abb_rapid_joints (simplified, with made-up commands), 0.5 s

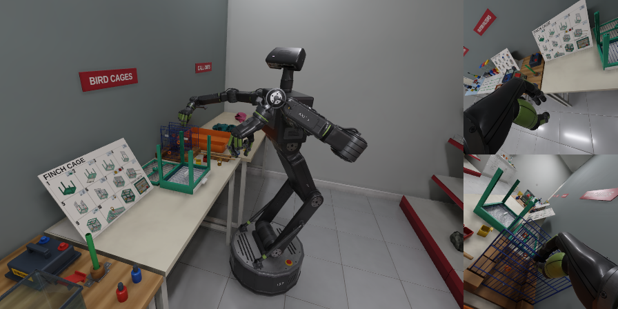R joints 73 69 -85 54 154 -68 -98, 528 -454 196, 29 30 -91, 44 81 40, 0, tips 15 40 124, 24 52 125, 7 52 125, -10 41 60, -21 40 55. L joints 137 96 -108 122 85 -84 27, 374 408 355, -1 1 -100, -100 0 1, 23, tips 15 -28 124, 23 -65 126, 6 -66 125, -10 -40 66, -21 -38 59. Torso joints 473. Base. Camera 607 1142 691, -24 -88 -41, -97 24 5
T_ROB_R: MoveAbsJ [73.2,69.0,-84.5,54.2,154.3,-67.8,-98.1], v10, fine, tool0;
T_ROB_R: g_MoveTo 0.0;
T_ROB_R: Set_thumb [14.9,39.7,124.2];
T_ROB_R: Set_index [23.7,52.0,125.4];
T_ROB_R: Set_middle [6.7,52.0,124.5];
T_ROB_R: Set_ring [-10.0,40.8,60.4];
T_ROB_R: Set_little [-21.3,40.3,54.9];
T_ROB_L: MoveAbsJ [136.8,95.9,-107.6,122.4,84.9,-84.3,26.6], v10, fine, tool0;
T_ROB_L: g_MoveTo 22.6;
T_ROB_L: Set_thumb [15.3,-27.8,124.3];
T_ROB_L: Set_index [23.5,-65.2,125.7];
T_ROB_L: Set_middle [6.1,-65.6,125.1];
T_ROB_L: Set_ring [-9.9,-40.2,65.7];
T_ROB_L: Set_little [-21.1,-38.5,59.1];
Set_torso [472.7];
Set_base [0.0,0.0,0.0];

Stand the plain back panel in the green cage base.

T_ROB_R: MoveAbsJ [73.7,69.5,-83.3,54.9,152.9,-68.2,-96.5], v10, fine, tool0;
T_ROB_R: Set_thumb [15.5,44.6,122.2];
T_ROB_R: Set_index [23.4,50.0,124.4];
T_ROB_R: Set_middle [6.5,50.6,123.8];
T_ROB_R: Set_ring [-10.5,41.3,59.5];
T_ROB_R: Set_little [-20.8,40.1,55.1];
T_ROB_L: MoveAbsJ [136.9,95.8,-107.5,122.3,85.1,-84.5,26.6], v10, fine, tool0;
T_ROB_L: Set_thumb [15.4,-27.9,124.3];
T_ROB_L: Set_middle [6.0,-66.3,125.2];
T_ROB_L: Set_ring [-9.9,-40.2,65.9];
T_ROB_L: Set_little [-20.9,-38.5,59.1];
Set_torso [471.2];
Set_base [0.1,0.0,0.0];
